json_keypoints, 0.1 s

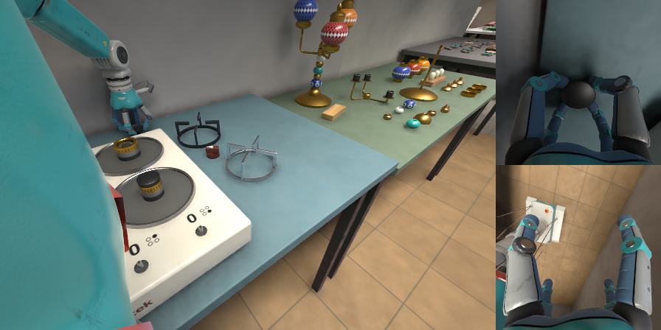R 303 -368 348, 1 1 -100, -49 -87 -1, 126, tips 0 -73 123, 72 0 123, 0 72 123, -72 0 123. L 229 772 11, 0 0 -100, 88 -47 0, 40, tips 0 27 122, 27 0 121, 0 -26 122, -26 0 122. Base. Head 52 38. Camera 129 68 340, 49 62 -61, 78 -62 0
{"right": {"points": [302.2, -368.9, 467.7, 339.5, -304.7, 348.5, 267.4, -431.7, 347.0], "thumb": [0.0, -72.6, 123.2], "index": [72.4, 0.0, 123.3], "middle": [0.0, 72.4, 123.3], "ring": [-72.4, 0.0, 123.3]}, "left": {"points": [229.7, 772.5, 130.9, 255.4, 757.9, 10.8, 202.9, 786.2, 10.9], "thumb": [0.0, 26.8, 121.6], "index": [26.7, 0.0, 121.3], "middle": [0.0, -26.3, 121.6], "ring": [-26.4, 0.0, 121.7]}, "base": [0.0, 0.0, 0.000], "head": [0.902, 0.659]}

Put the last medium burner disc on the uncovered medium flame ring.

{"left": {"points": [230.0, 772.5, 139.5, 249.3, 761.5, 19.4, 209.7, 782.8, 19.5], "thumb": [0.0, -4.9, 102.0], "index": [-15.3, 0.0, 90.8], "middle": [0.0, 15.8, 90.0], "ring": [15.6, 0.0, 90.1]}, "head": [0.900, 0.658]}
